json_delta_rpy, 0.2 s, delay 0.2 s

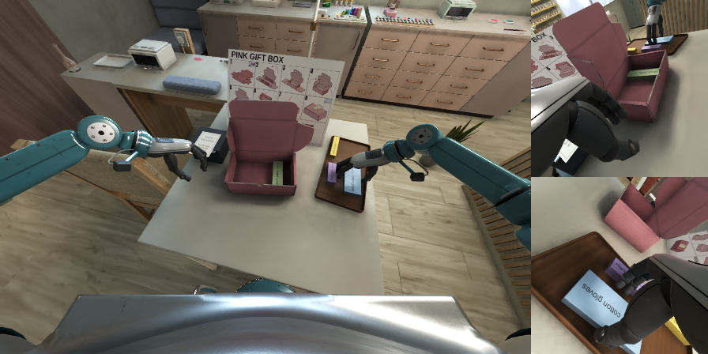R 499 -305 804, 1 0 -100, 27 96 1, 66, tips 15 7 124, 21 87 126, 4 87 125. L 457 209 894, -18 -26 -95, -65 75 -9, 36, tips 15 -21 124, 21 -72 126, 4 -73 125. Base. Head 0 56. Camera 150 0 1322, 56 0 -83, 0 -100 0

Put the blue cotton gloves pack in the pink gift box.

{"right": {"grip": 0.57, "index": {"index_x": 0.0, "index_y": -0.9, "index_z": 0.0}}}
